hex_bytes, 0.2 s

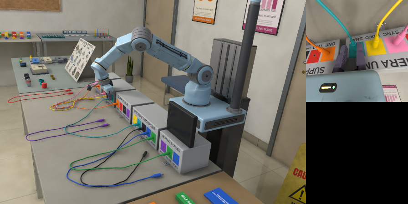R -230 565 1472, 23 97 13, -49 0 87, 24. Base. Camera 630, 2 37 93, 100 -7 0

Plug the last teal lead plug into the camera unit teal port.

8266E17667FE80F7C1AC4800800800
